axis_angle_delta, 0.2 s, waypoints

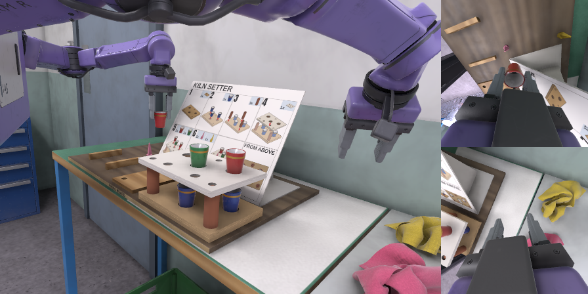R 696 -288 186, 34 45 -83, 80 -60 0, 52. L 466 284 166, 0 0 -100, 99 -11 0, 41. Base. Camera 246 -637 307, 42 87 -25, 91 -42 6

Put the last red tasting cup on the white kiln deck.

right position: 0.0 0.0 0.0
left position: -0.2 -7.0 0.6; rotation: -0.90 0.40 -0.16 0.3; gripper: 3.1
base: 0.0 0.0 0.0
